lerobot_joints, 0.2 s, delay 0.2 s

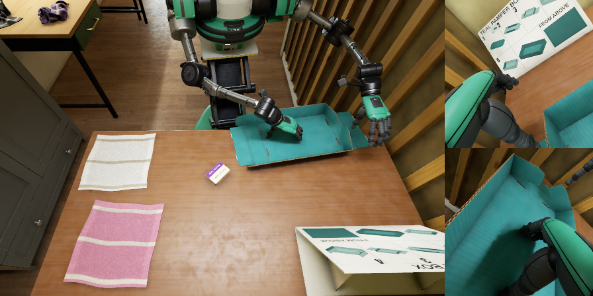R joints 63 -2 -50 59 66 -71 -46, 542 132 15, 2 4 -100, 5 100 4, 96, tips 15 -14 122, 21 106 124, 4 106 125, -13 107 122, -28 104 102. L joints 49 59 -34 89 53 -45 17, 656 374 118, 34 -3 -94, -94 6 -34, 96, tips 15 12 123, 21 -106 124, 4 -106 125, -12 -107 122, -28 -104 102. Torso joints 228. Base. Camera 1051 -212 774, -54 9 -84, 17 99 0
{"right_j1.pos": 63.0, "right_j2.pos": -1.6, "right_j3.pos": -50.3, "right_j4.pos": 59.4, "right_j5.pos": 65.8, "right_j6.pos": -70.8, "right_j7.pos": -46.3, "right_grip.pos": 100, "right_thumb_x.pos": 15.3, "right_thumb_y.pos": -14.0, "right_thumb_z.pos": 121.7, "right_index_x.pos": 21.1, "right_index_y.pos": 105.7, "right_index_z.pos": 124.2, "right_middle_x.pos": 4.0, "right_middle_y.pos": 106.4, "right_middle_z.pos": 125.2, "right_ring_x.pos": -12.5, "right_ring_y.pos": 106.7, "right_ring_z.pos": 121.6, "right_little_x.pos": -28.1, "right_little_y.pos": 104.4, "right_little_z.pos": 102.2, "left_j1.pos": 49.2, "left_j2.pos": 59.5, "left_j3.pos": -33.9, "left_j4.pos": 88.8, "left_j5.pos": 53.4, "left_j6.pos": -44.8, "left_j7.pos": 16.8, "left_grip.pos": 100, "left_thumb_x.pos": 15.2, "left_thumb_y.pos": 12.2, "left_thumb_z.pos": 123.0, "left_index_x.pos": 21.3, "left_index_y.pos": -105.9, "left_index_z.pos": 124.2, "left_middle_x.pos": 4.1, "left_middle_y.pos": -106.3, "left_middle_z.pos": 125.0, "left_ring_x.pos": -12.5, "left_ring_y.pos": -106.8, "left_ring_z.pos": 121.6, "left_little_x.pos": -27.6, "left_little_y.pos": -104.3, "left_little_z.pos": 101.9, "t1.pos": 228.0, "forward.pos": 0.0, "left.pos": 0.0, "turn_left.pos": 0.0}

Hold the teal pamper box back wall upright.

{"right_j1.pos": 61.4, "right_j2.pos": -1.7, "right_j3.pos": -50.2, "right_j4.pos": 57.2, "right_j5.pos": 66.4, "right_j6.pos": -69.1, "right_j7.pos": -48.8, "right_grip.pos": 94, "right_thumb_x.pos": 18.5, "right_thumb_y.pos": -7.8, "right_thumb_z.pos": 123.1, "right_index_x.pos": 21.1, "right_index_y.pos": 105.6, "right_index_z.pos": 124.3, "right_middle_x.pos": 4.0, "right_middle_y.pos": 104.6, "right_middle_z.pos": 126.6, "right_ring_x.pos": -12.6, "right_ring_y.pos": 106.7, "right_ring_z.pos": 121.6, "right_little_x.pos": -28.2, "right_little_y.pos": 104.3, "right_little_z.pos": 102.2, "left_j1.pos": 48.5, "left_j2.pos": 56.2, "left_j3.pos": -34.3, "left_j4.pos": 91.2, "left_j5.pos": 44.1, "left_j6.pos": -45.5, "left_j7.pos": 24.7, "left_grip.pos": 96, "left_thumb_x.pos": 15.2, "left_thumb_y.pos": 5.9, "left_thumb_z.pos": 125.1, "left_index_x.pos": 21.2, "left_index_y.pos": -98.8, "left_index_z.pos": 125.6, "left_middle_x.pos": 4.2, "left_middle_y.pos": -101.6, "left_middle_z.pos": 125.0, "left_ring_x.pos": -12.4, "left_ring_y.pos": -102.8, "left_ring_z.pos": 121.7, "left_little_x.pos": -27.7, "left_little_y.pos": -102.3, "left_little_z.pos": 104.0, "t1.pos": 226.9, "forward.pos": -0.1, "left.pos": 0.1, "turn_left.pos": 0.0}
